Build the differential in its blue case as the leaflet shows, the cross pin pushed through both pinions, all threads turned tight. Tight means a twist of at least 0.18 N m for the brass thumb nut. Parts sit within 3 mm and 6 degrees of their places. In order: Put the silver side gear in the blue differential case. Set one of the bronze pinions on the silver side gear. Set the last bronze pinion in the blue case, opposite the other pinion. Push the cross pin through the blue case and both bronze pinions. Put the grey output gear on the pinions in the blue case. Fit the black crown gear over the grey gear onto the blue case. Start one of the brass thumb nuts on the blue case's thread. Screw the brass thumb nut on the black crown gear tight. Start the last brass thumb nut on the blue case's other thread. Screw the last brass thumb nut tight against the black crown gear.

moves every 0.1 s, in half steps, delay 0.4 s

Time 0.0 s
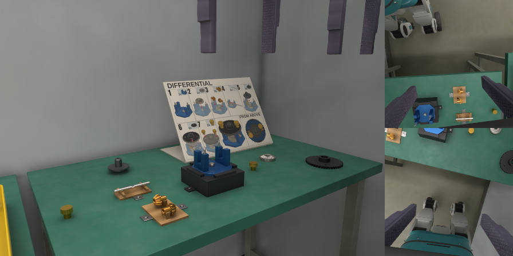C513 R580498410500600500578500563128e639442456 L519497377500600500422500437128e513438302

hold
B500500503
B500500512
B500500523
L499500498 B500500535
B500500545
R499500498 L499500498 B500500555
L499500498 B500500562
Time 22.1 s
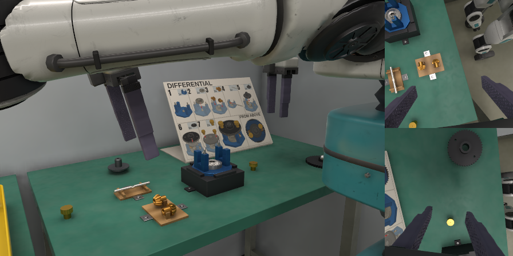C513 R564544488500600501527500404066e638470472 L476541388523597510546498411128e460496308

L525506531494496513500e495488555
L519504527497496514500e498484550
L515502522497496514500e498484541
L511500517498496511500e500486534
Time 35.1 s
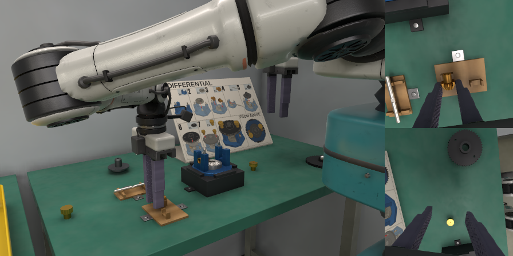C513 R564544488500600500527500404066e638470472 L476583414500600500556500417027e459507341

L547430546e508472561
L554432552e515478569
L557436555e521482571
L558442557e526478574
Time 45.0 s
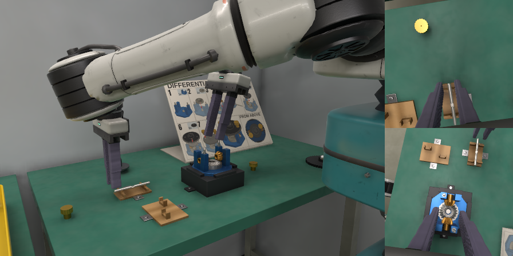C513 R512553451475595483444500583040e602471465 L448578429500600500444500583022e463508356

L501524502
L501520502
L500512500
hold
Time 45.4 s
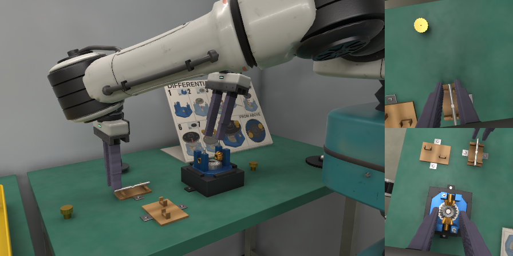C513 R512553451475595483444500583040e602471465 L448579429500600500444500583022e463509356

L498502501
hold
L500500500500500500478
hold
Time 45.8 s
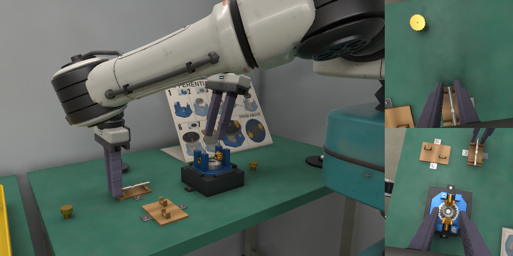C513 R512553451475595483444500583040e602471465 L448583429500600500444500583022e464510356

hold
hold
hold
hold
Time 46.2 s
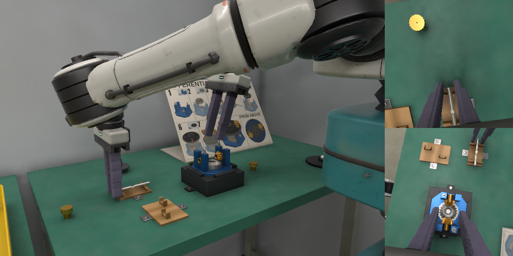C513 R512553451475595483444500583040e602471465 L448584429500600500444500583022e464510356

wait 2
L502484499
L508468499
L523458500
L545456500
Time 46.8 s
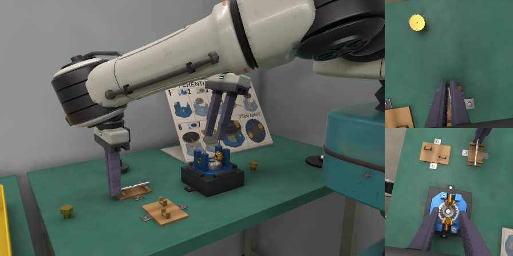C513 R512553451475595483444500583040e602471465 L448584429500600500444500583007e464510356

L566462499498500501500
L583468499
L589474498498500501500
L587478497
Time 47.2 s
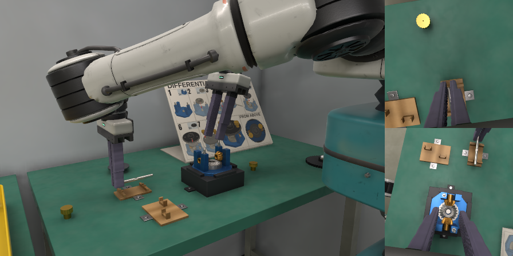C513 R512553451475595483444500583040e602471465 L452577429500600500444500583007e463508355

L570482497
L551488498
L528494500500500500500
L509498501
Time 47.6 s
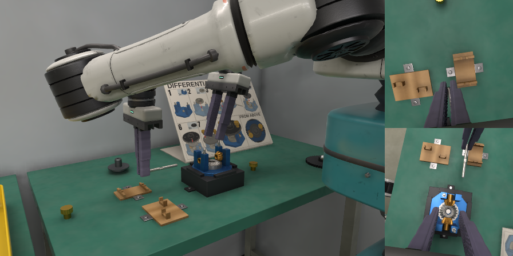C513 R512553451475595483444500583040e602471465 L469570429498600499444499583007e463508355

hold
hold
R497510499500500500497
R494520496
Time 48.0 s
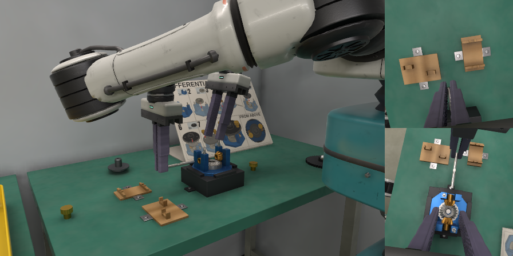C513 R512553451475595483444500583040e602471465 L479568429498600499444500583007e464508357

R490532495
R487540494
R489544493
R489540493
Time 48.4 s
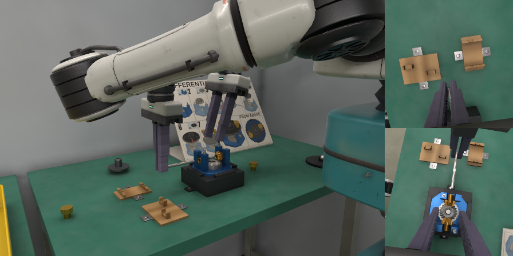C513 R512554451475595483444500583040e602472465 L479568429498600499444500583007e464508357

R492534495
R493526494
R495518498
R496510500
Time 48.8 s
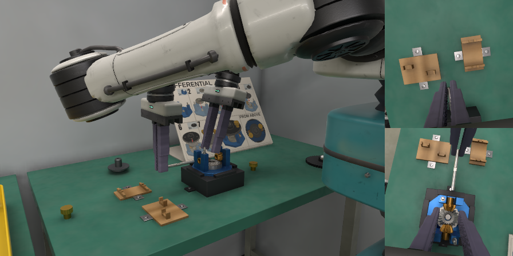C513 R509563450475595483444500583037e598476464 L479568429498600499444500583007e464508357

hold
R500502500
R502502499498500501487
hold
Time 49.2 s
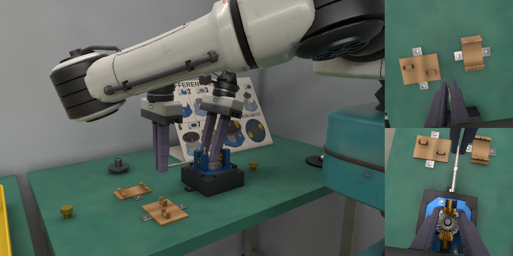C513 R508568449475595483444500583037e596480463 L479568429498600499444500583007e464508357

hold
hold
hold
hold
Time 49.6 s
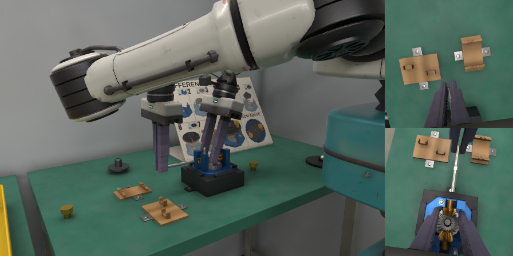C513 R508568449475595482444501583037e596480463 L479568429498600499444500583007e464508357

R500498500500500500494
L503500501
L508502503
L511502507
L514502508
L514502510
L514502510
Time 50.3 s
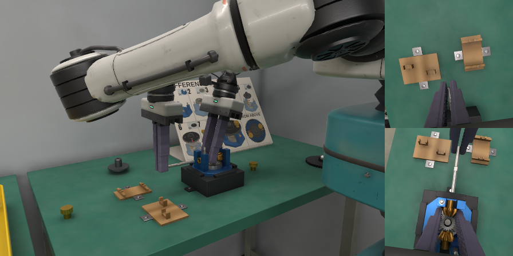C513 R508568449475595482444501583028e596480463 L479568429498600499444500583007e464508357

L512500508
L511500507
L509500507
L507500506
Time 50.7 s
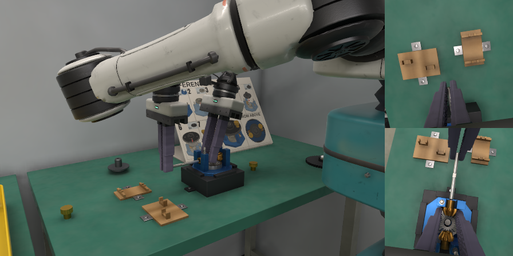C513 R508568449475595482444501583028e596480463 L482568431498600499444500583007e465509359

L503500503
hold
hold
R500500500 L506500504
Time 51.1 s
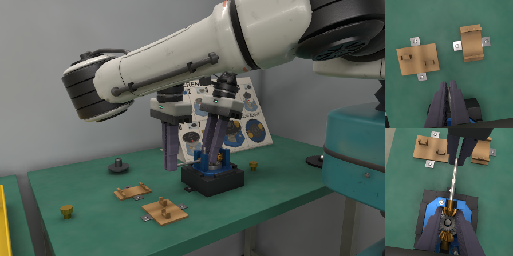C513 R508568449475595482444501583028e596480463 L484568433498600499444500583007e466509361

L514500508
L522500513
L526500518499500498500
L528502517
L528502517502500499500
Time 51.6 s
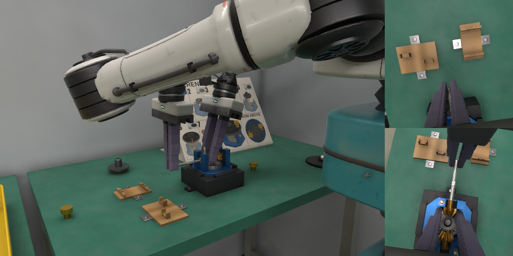C513 R508568449475595482444501583028e596480463 L485568433498600499444500583007e466509362

L523502515502500499500
L522500513
L514500510
L509500507
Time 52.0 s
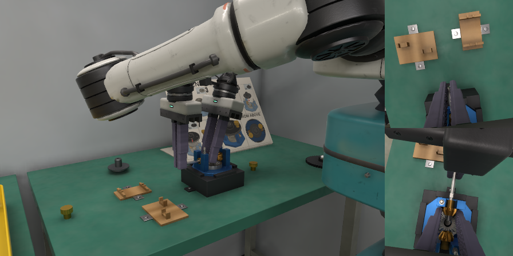C513 R508568449475595482444501583028e596480463 L491569437499600499444500583007e468510366

L505500502
hold
hold
hold
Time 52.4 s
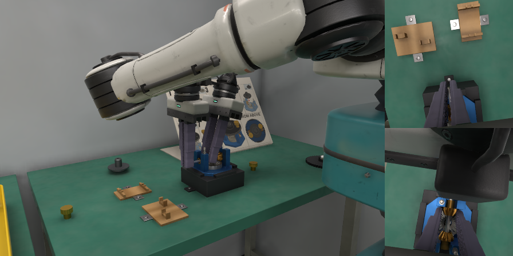C513 R508568449475595482444501583028e596480463 L495569440499600499444500583007e470510369

R500500500500500500510 L500500500500500500510
L500500500500500500509
hold
hold
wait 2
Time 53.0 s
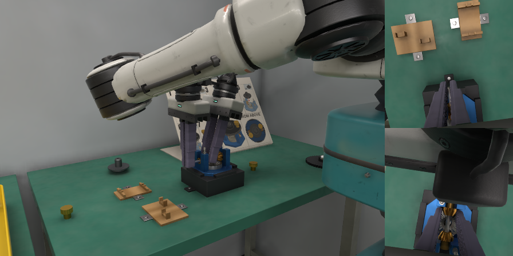C513 R508568449475595482444501583028e596480463 L495569440499600500444500583007e471510370

R501496502 L495500498
R503488503 L489500493
R505478502 L483500489
R508470503 L482500487501500497500
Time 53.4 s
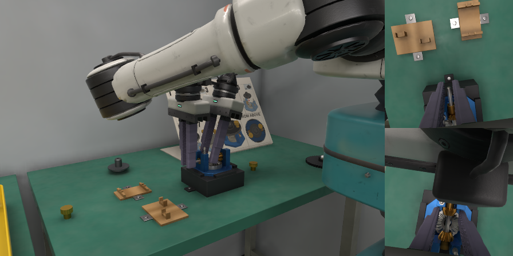C513 R508568449475595482444501583038e596480463 L495569440499600500444500583016e471510370

R509466507 L486498492501500497484
R509464507 L492498497500500500500
R511464507
R509464507
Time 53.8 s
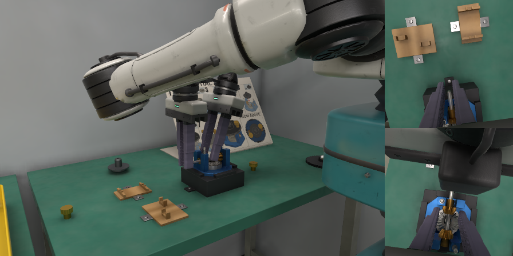C513 R508566449475595482444501583038e597479464 L493569439499600500444500583016e470510368

R508470505
R506476504
R505486502 L503500501
R503494501 L506500504
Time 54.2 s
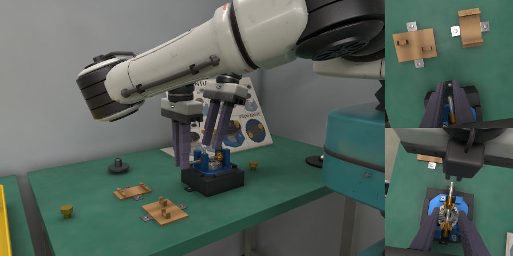C513 R511558451475595482444500583038e600475465 L491569437500600500444500583008e469510366

L508500505
L511500507
L512500508
L514500510
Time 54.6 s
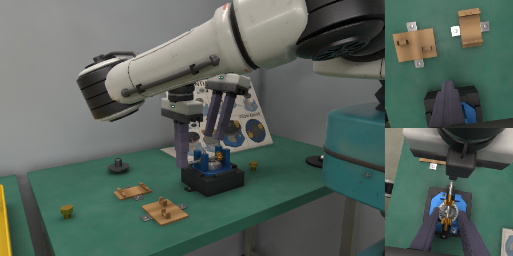C513 R512553452475595482444501583038e602472465 L491569437500600500444500583000e469510366

L517500511
L517500511
L514500510
L514500510
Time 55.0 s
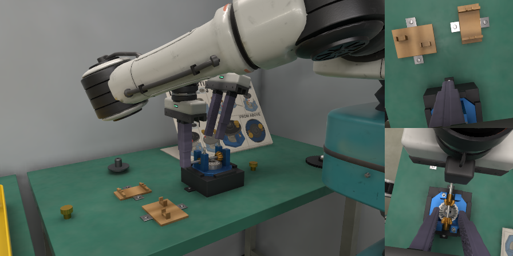C513 R512552452475595482444501583038e602472465 L493569439500600500444500583000e470510368

L511502507
hold
hold
L500500500
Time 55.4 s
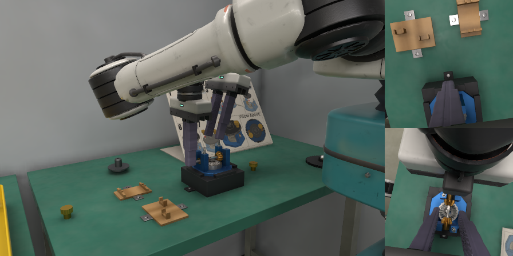C513 R512552452475595482444501583038e602472465 L497569441500600500444500583000e472511371

hold
R505494502502498499500 L499494498
R515484505504496499500 L497486497
R537478512506492498494 L495468498
R563480521509486495500 L495444498
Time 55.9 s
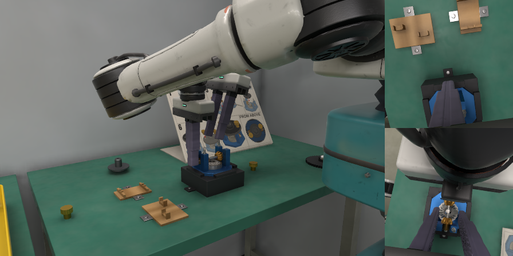C513 R512553452475595482444501583038e602472465 L498569442500600500444500583000e472511372

R585484528511480494500 L494430500500502500500
R597488530512476491500e567472513 L491430504501506502500e490454508
R603492534513474489500 L481444512503512503540e489448504
R604492533513474489500 L465466520504522505540e492462501
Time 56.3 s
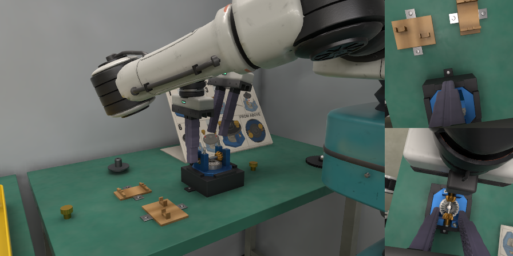C513 R516550453476596484441499581038e606469466 L498565442500600500444500583000e472509372

R604492533510474488500 L455486528505528509540e500484504
R603492534510474488500 L452498531506532511534e498488501
R601492535510474488500 L450506532506534511500e497490499
R600492533510474488500 L447512531506534511500e499500498
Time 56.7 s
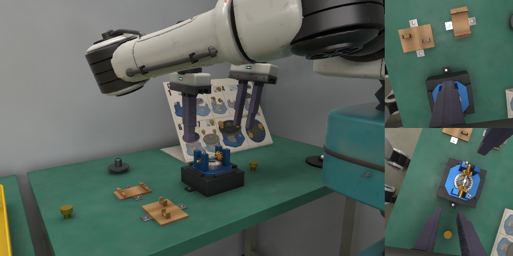C513 R536547460484598490428495569032e620464469 L495551443499600501448498586000e470500373

R587492527508478488500 L449518530505534513500
R568496521505484490500 L451522529505534513500
R542498514503490492500 L451522529505534513500
R517498506 L451522529503534514500
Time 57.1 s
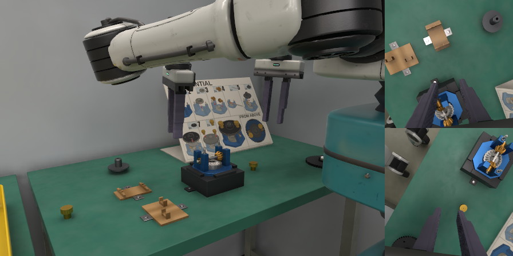C513 R558545468493600496416496554032e637461470 L485550449493600506470492595042e469497374

L451522529503534514500
R500500500 L452520531504532516500
L451522529504532516500
L451520529502532516500
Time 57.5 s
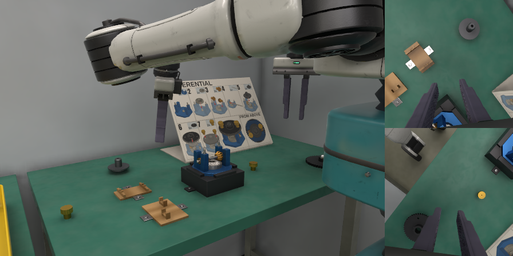C513 R573544473499600500409499542032e647461469 L474554455486598512496487599042e470497374

L449520530500532517500
L449520530500532517500
L451520529500532517500
L451522529500532517500
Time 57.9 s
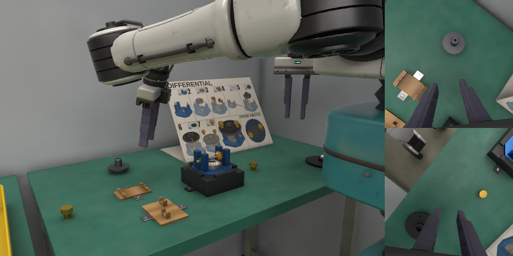C513 R574544473500600500409500542032e647460469 L463559462479596518523487597042e470498375

L455524528500530517500
L461528526499528515500
L468528518498522511500
L481530512501512508500
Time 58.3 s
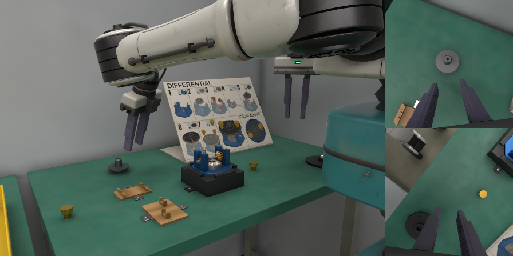C513 R574544473500600500409500542032e647460469 L452563468472593523547492588042e472499377

L491524505501504504500
hold
hold
hold
